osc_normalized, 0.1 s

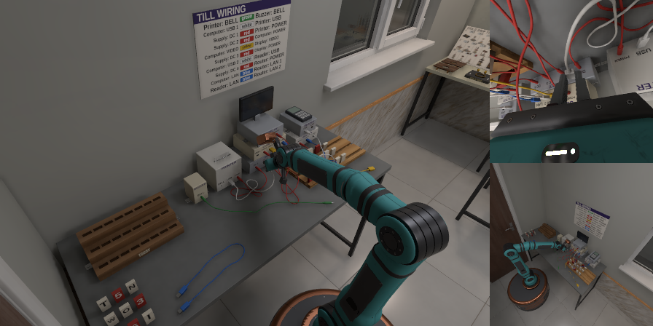R 668 13 900, 64 2 -77, -3 100 1, 16. Camera -261 519 1807, 71 -29 -64, -38 -93 0

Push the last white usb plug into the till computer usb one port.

[0.070, 0.001, 0.008, 0.000, 0.005, 0.076, 0.88]
